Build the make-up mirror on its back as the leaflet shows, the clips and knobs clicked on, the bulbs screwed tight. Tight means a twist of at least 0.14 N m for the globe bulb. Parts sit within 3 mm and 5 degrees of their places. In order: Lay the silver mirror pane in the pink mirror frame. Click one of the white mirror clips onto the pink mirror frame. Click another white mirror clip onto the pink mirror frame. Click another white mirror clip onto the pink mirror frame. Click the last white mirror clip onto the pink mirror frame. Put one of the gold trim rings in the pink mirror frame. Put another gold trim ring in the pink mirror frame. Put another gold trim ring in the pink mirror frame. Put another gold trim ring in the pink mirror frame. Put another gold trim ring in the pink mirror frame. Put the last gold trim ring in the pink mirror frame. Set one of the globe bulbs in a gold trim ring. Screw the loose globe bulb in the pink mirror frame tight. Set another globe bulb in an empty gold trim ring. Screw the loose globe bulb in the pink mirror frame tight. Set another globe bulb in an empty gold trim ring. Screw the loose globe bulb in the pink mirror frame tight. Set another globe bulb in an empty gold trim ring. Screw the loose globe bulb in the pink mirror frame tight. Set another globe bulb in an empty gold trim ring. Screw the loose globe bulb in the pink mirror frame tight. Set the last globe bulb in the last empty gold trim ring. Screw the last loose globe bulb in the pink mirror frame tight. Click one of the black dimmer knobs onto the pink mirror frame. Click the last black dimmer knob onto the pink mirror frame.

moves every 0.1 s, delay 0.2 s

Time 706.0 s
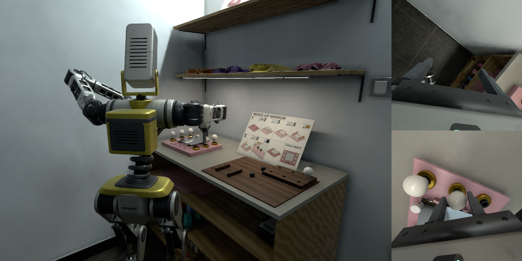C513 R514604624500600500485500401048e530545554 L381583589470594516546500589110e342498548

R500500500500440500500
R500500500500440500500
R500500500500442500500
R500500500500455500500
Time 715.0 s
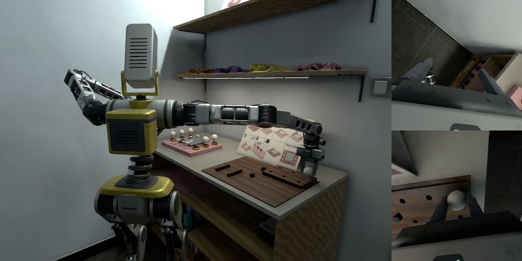C513 R633611502500600500568500426043e570537473 L381583589470594516546500589110e342498548

R500500500500500500496
hold
R500500500500500500496
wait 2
R500494500
R499488501500499500500
R495487504500495500500
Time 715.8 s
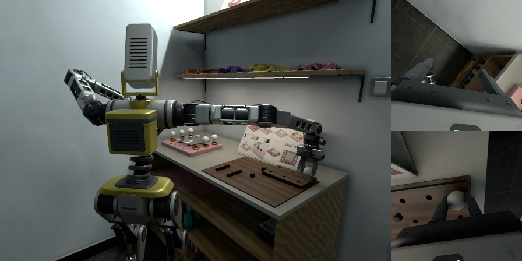C513 R633611502500600500568500426040e570537473 L381583589470594516546500589110e342498548

R489488509500490500500
R477490519500480501500
R468493526500471501500e495499483
R462494531500465500500e496500487
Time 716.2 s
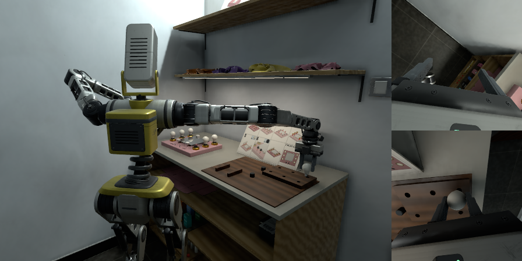C513 R631606504500600500573500432040e569536470 L381583589470594516546500589110e342498548

R459495534500462500500e497500491
R457496534500461501500e499500497
R457496535500461501500
R458496535500461501500
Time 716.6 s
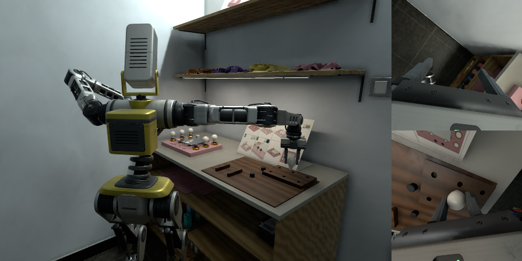C513 R615603517501600500597499475040e567535464 L381583589470594516546500589110e342498548

R458497535500461501500
R458497535500461501500
R458497534500462500500
R458497534500462500500
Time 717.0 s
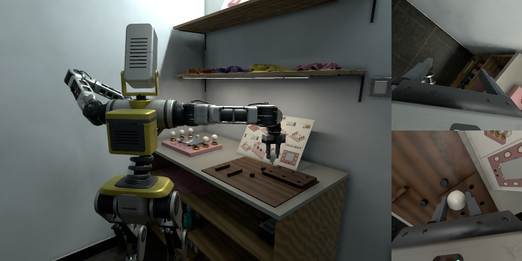C513 R597602532500600500594500534040e568535466 L381583589470594516546500589110e342498548

R458497534500461501500
R458497534500461501500
R458497534500461501500
R458497535500461500500
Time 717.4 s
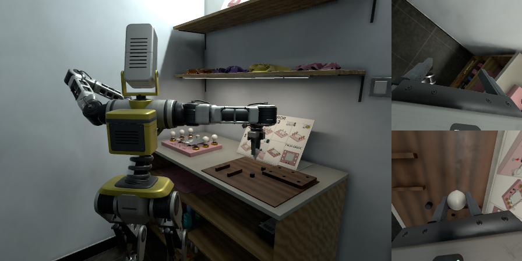C513 R578600546500600500559500581040e570536475 L381583589470594516546500589110e342498548

R458497535500462500500
R458497535501462501500e499502540
R458497534501461501500e496501541
R458497534500461500500e493500544
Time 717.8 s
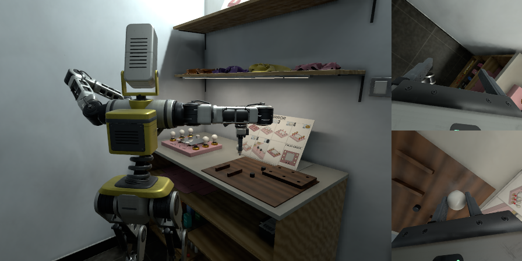C513 R559599561500600499504500600040e571539491 L381583589470594516546500589110e342498548

R458498534500461500500
R459497535500461500500
R458498534500461500500
R458498534501461501500
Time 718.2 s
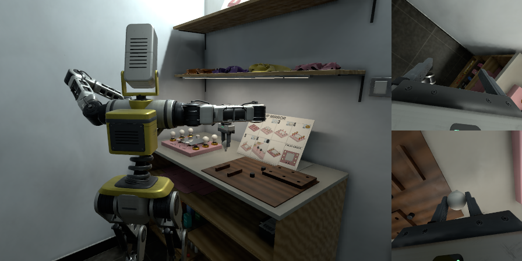C513 R541598576500600500448500585040e568539510 L381583589469594516546500589110e342498548

R458498535501461501500
R458498535500461500500
R458498534500461500500
R459498534501462500500
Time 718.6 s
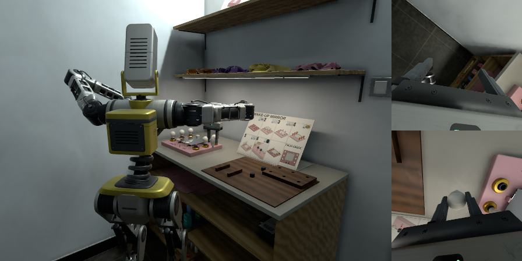C513 R522597591500600500409500542040e559540529 L381583589470594516546500589110e342498548

R461499532501464500500
R468501526501470500500
R477503519500478500500
R488504510500488500500
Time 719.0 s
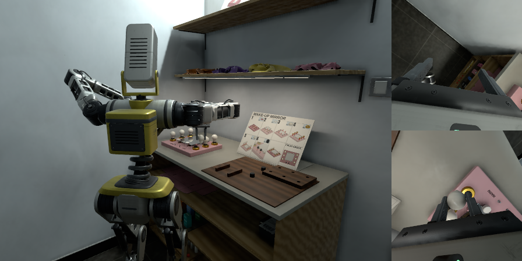C513 R504596605500600500401500486040e544540545 L381583589470594516546500589110e342498548

R496505503
hold
R501501500
hold
